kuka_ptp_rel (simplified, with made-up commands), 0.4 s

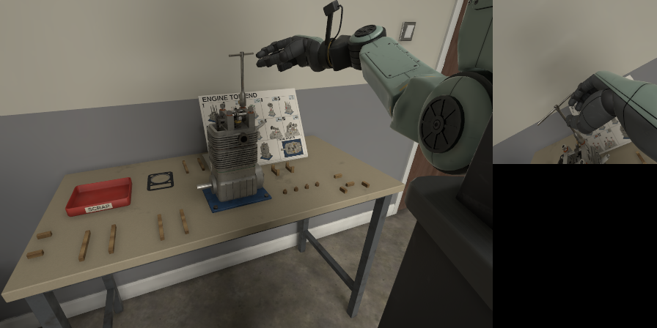R joints -2 -10 117 65 -52 9, 519 232 1166, 9 95 -31, 98 -3 18, 19, tips 20 37 148, 31 76 149, 8 75 149, -13 49 79. Torso joints 830. Base. Camera -214 221 1218, 89 7 -45, 8 -100 -1

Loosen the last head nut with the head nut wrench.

PTP_REL {A1 -4.80, A2 -1.71, A3 -10.88, A4 19.95, A5 12.18, A6 -5.40}
GRIP(19.8)
SET_thumb({thumb_x 0.0, thumb_y -1.2, thumb_z 0.6})
SET_index({index_x -0.1, index_y 0.0, index_z 0.2})
SET_middle({middle_x 0.0, middle_y 1.2, middle_z 0.3})
SET_ring({ring_x -0.4, ring_y 0.7, ring_z 0.2})
